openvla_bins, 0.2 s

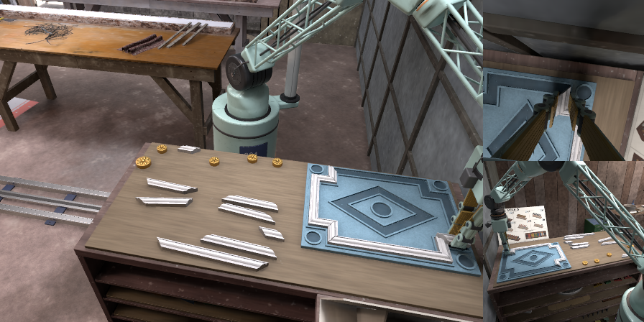R 557 189 911, -1 77 64, -19 63 -76, 24. Base. Camera 786, 1 -77 -64

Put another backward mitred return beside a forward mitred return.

127 131 130 128 128 128 22 128 128 128
